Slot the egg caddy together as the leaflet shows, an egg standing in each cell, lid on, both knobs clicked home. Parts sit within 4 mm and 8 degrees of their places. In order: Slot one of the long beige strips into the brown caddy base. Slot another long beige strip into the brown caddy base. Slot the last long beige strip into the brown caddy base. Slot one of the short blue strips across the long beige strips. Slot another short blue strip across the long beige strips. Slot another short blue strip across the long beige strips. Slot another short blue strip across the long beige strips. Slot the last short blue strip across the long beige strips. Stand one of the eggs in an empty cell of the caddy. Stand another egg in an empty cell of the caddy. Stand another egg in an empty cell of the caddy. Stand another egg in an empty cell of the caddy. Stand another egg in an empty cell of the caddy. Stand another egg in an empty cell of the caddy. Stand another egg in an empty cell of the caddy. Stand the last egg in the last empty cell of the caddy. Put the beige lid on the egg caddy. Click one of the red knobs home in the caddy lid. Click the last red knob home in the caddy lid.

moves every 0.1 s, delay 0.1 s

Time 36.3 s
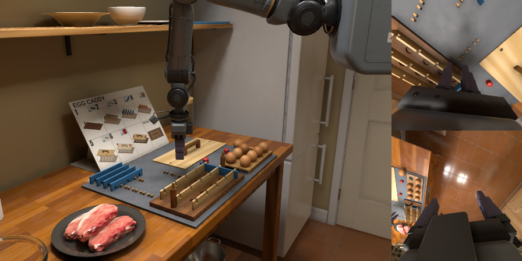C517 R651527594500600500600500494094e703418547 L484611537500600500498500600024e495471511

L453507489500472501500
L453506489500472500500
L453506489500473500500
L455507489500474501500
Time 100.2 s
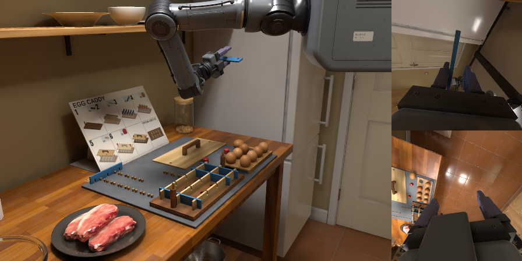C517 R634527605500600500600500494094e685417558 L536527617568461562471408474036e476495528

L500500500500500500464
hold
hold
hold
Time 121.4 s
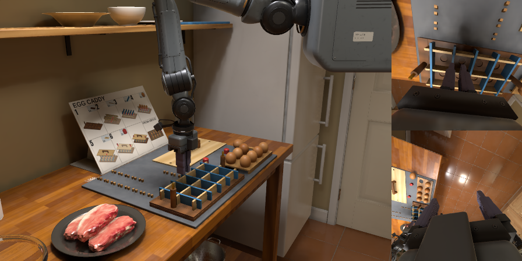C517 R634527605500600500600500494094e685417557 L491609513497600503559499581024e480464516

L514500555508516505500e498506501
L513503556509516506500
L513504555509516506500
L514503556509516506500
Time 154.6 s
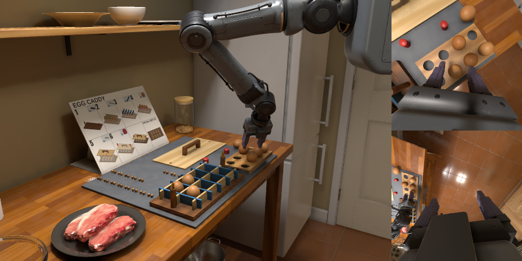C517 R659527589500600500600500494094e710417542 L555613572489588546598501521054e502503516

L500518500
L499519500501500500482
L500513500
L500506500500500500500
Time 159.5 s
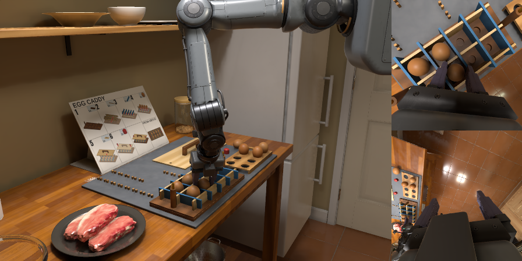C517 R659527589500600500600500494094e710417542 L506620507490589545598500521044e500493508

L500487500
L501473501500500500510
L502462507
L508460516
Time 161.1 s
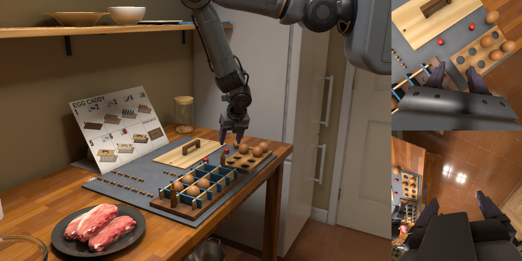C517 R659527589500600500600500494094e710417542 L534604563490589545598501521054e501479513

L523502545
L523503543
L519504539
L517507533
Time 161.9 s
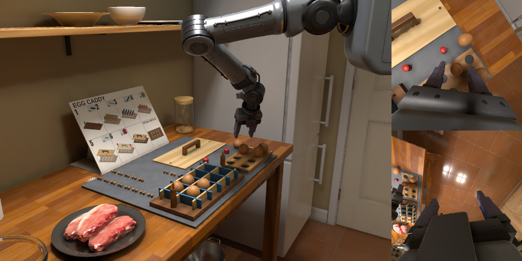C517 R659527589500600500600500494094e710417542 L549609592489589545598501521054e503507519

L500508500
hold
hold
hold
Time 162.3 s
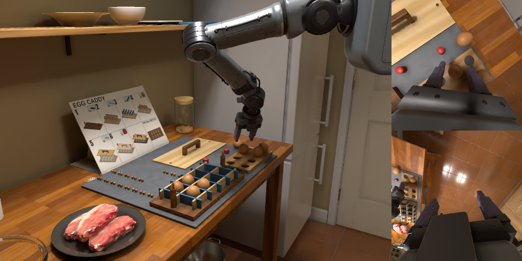C517 R659527589500600500600500494094e710417542 L549613593489589545598501521054e504511520

L500506500
L500512500501500499500
L501518499e502507502
L500519499501500500482
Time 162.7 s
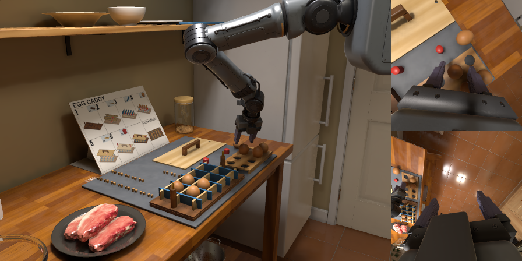C517 R659527589500600500600500494094e710417542 L550617593490588545598500521054e504512520

L500513501
L500507499
hold
hold
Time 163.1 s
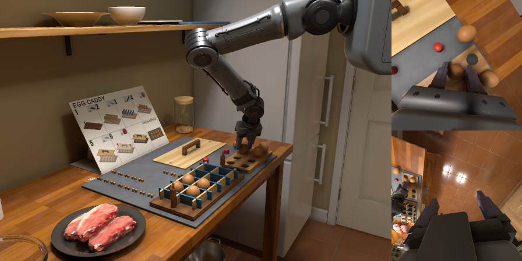C517 R659527589500600500600500494094e710417542 L550622593490588546598500521040e505515520

hold
hold
L500500500500500500495
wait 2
L500487500500500500508
L499472499
L493462493
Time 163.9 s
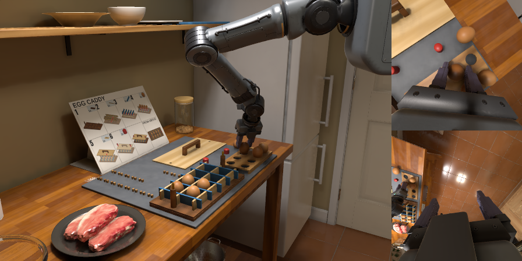C517 R659527589500600500600500494094e710417542 L549616593490588546598501521039e504511520

L487460483
L480467472
L474476465
L471484461
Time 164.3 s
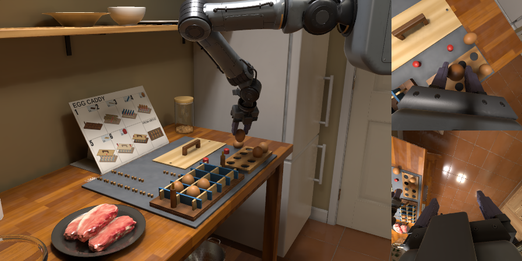C517 R659527589500600500600500494094e710417542 L541601581490588546598501521040e501488514

L469489459
L469492458
L469493458
L469494458
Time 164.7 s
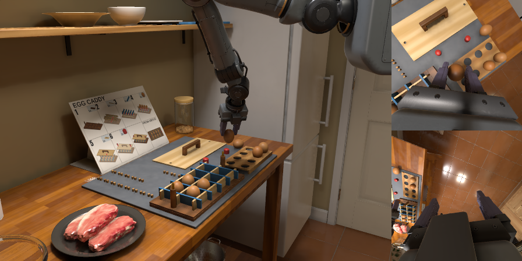C517 R659527589500600500600500494094e710417542 L529598565490588546598500521040e502472511

L468494458
L468494458
L468496459
L470501459
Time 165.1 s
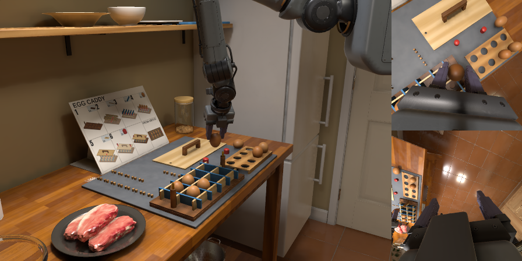C517 R659527589500600500600500494094e710417542 L516595547490588546598500521040e506460510

L471506461
L476515467
L482522475
L489525484
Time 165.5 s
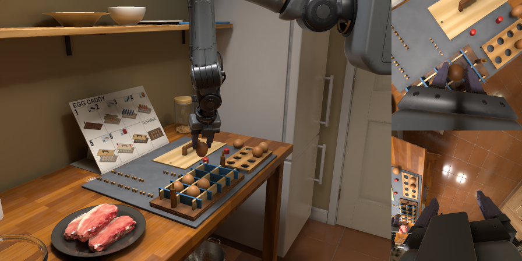C517 R659527589500600500600500494094e710417542 L504599531490588546598500521040e505462510

L493524491
L497520496
L499514499
L500507500
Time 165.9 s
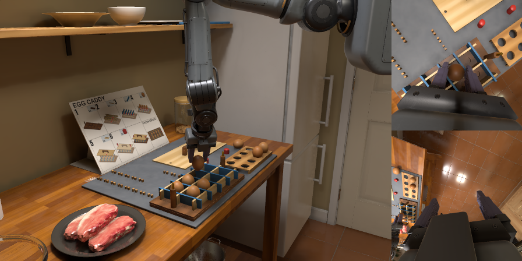C517 R659527589500600500600500494094e710417542 L502609528490588546598500521040e502474509

L500502500
hold
hold
L500509500499500500500
L500519500
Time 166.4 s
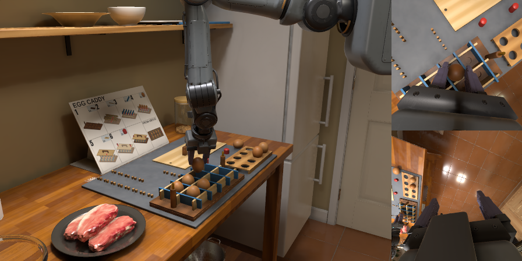C517 R659527589500600500600500494094e710417542 L501611527490588546598501521040e501476509

L500521501
L499517500
L499512500
L501508500500500499510
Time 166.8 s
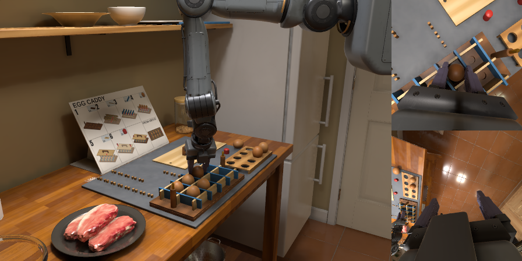C517 R659527589500600500600500494094e710417542 L501620528490588545598501521040e500484509

L500504500500500500504
hold
hold
hold
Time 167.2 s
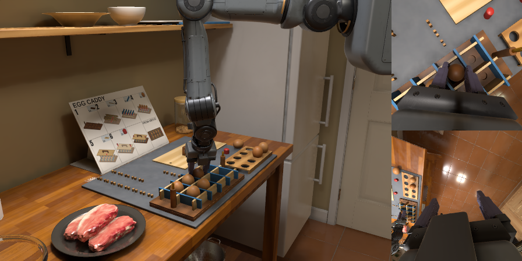C517 R659527589500600500600500494094e710417542 L501620528490588546598500521044e500485509

hold
hold
hold
L500488500
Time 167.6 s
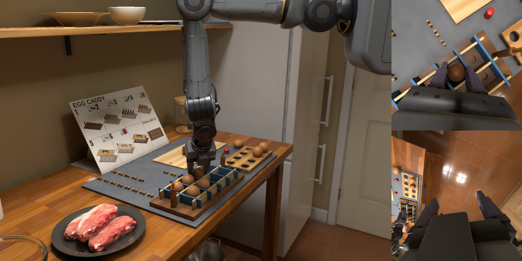C517 R659527589500600500600500494094e710417542 L501620528490588546598500521044e500485509

L501474501499500500510
L504463505
L512460511500500500500e508458497
L523470520
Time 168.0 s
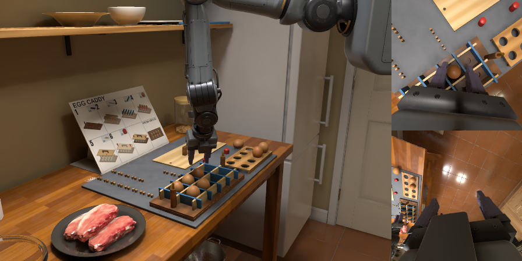C517 R659527589500600500600500494094e710417542 L504606530490589545598501521044e503470509

L531484529
L537496534
L538502535
L539504535
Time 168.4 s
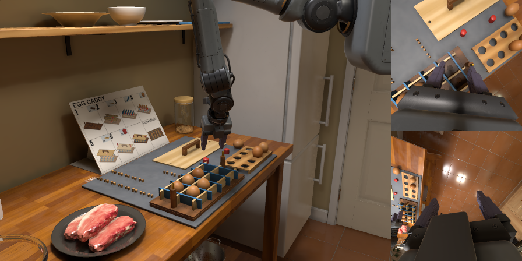C517 R659527589500600500600500494094e710417542 L517602542490589545598501521054e504466509

L538504535501500500500
L538504535
L538504534
L537504535
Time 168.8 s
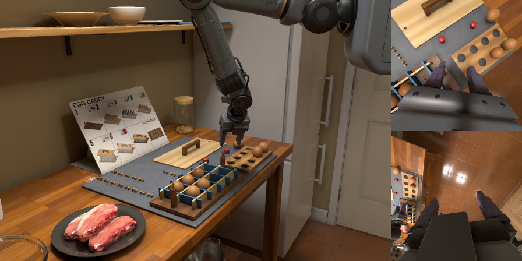C517 R659527589500600500600500494094e710417542 L533604557490588546598500521054e502475510

L537504535
L537504534
L535504532
L532505529
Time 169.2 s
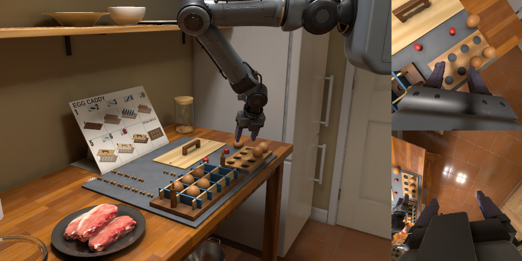C517 R659527589500600500600500494094e710417542 L552606574490588546598500521054e501495515

L527506526
L522509520
L516512514500500501500
L510513508
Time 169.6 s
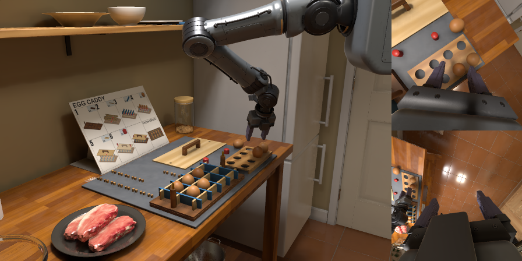C517 R659527589500600500600500494094e710417542 L561610583489588546598501521054e504511521

L505512504
L501507501
hold
hold
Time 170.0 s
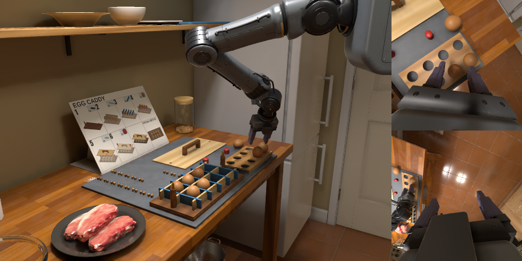C517 R659527589500600500600500494094e710417542 L563613585489588546598501521054e505514522

L499506500500500499500
L499513500
L500518499
L501518500500500500482
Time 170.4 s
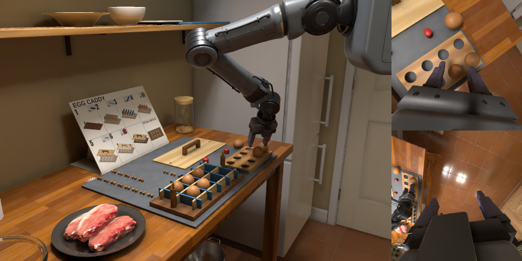C517 R659527589500600500600500494094e710417542 L562618584490588546598500521054e506516522

L500513500
L500507500
hold
hold
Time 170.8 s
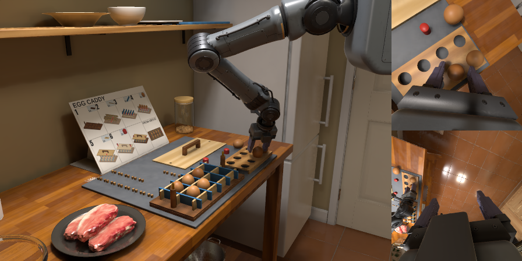C517 R659527589500600500600500494094e710417542 L563622584490588546598500521053e507519522

hold
hold
hold
L500500500501500500495
hold
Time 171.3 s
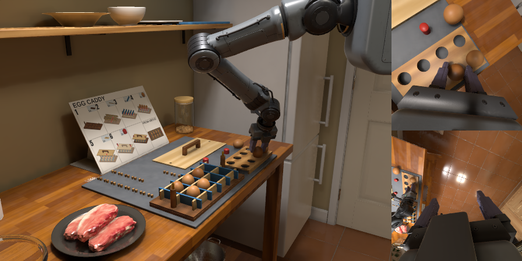C517 R659527589500600500600500494094e710417542 L563622584490588546598500521040e507519522

hold
hold
L500486500500500500508
L499471498
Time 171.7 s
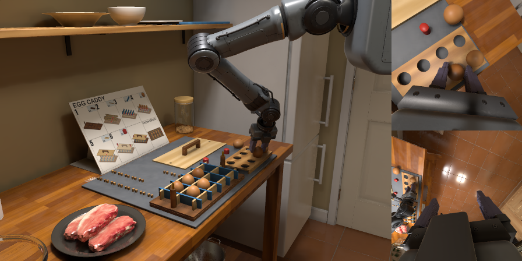C517 R659527589500600500600500494094e710417542 L563619584490588547598500521040e506517521

L492462491
L485462481499500500500
L476475469
L470490460
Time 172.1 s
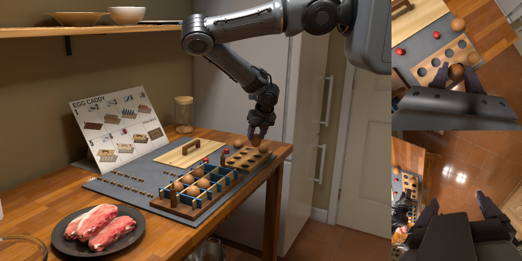C517 R659527589500600500600500494094e710417542 L558605579490588546598500521040e502505519

L468498456
L467499457
L466500456
L466500457e502474493
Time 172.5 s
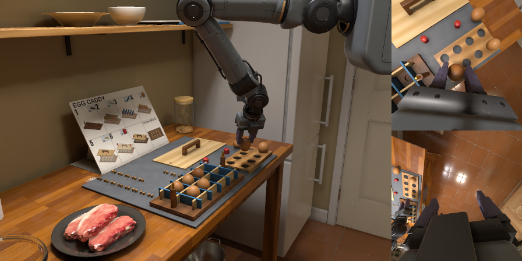C517 R659527589500600500600500494094e710417542 L544604559490588546598500521040e501485512

L466500457
L467500457
L467500457
L468500458
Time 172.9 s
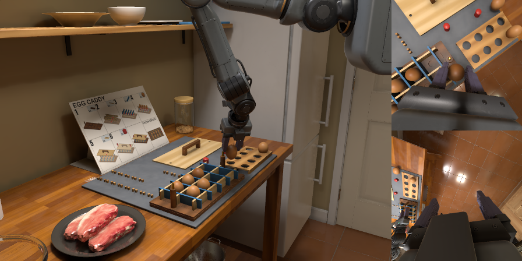C517 R659527589500600500600500494094e710417542 L528604538490588546598500521040e502474510

L471501462
L475503467
L480506473
L484510479
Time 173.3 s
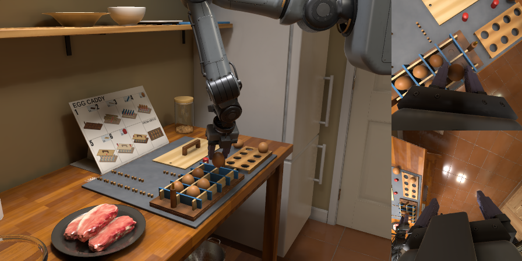C517 R659527589500600500600500494094e710417542 L517605524490588546598500521040e502475510

L491513488
L497513495
L499508499
hold
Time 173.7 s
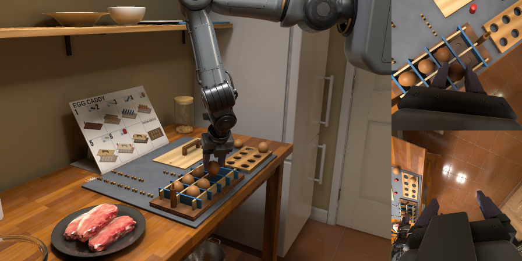C517 R659527589500600500600500494094e710417542 L514610519490588546598500521040e501480510

hold
hold
L500509500
L500518500
L501520501500500499500
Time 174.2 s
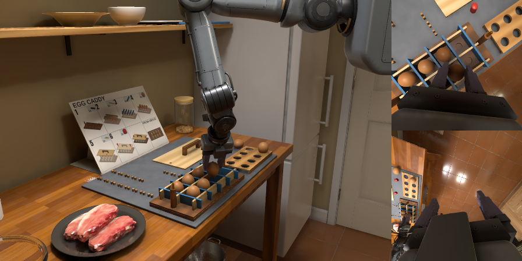C517 R659527589500600500600500494094e710417542 L514613519490588546598500521040e500485509

L500517501
L500512500
L500508499499500500510
L499504500499500500504
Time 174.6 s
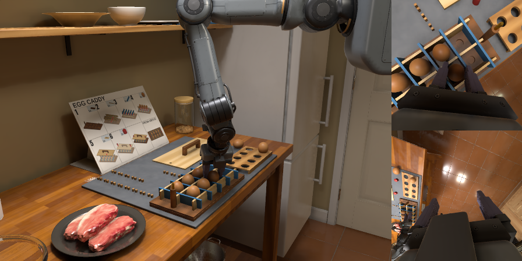C517 R659527589500600500600500494094e710417542 L514620520491588546598499521040e500490509

hold
hold
hold
hold
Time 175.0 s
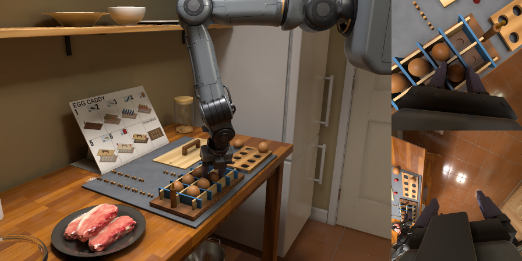C517 R659527589500600500600500494094e710417542 L514620520491589545598500521045e500490509

hold
L501501499500500500500
hold
hold
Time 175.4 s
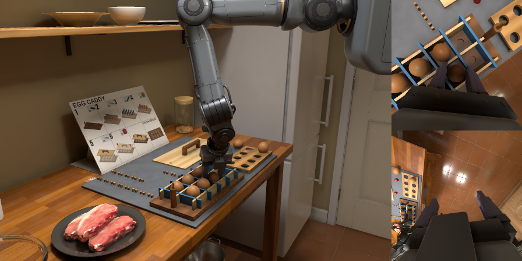C517 R659527589500600500600500494094e710417542 L514620520490588546598500521044e500490509

hold
L501489500
L501475501500500500510
L503463506
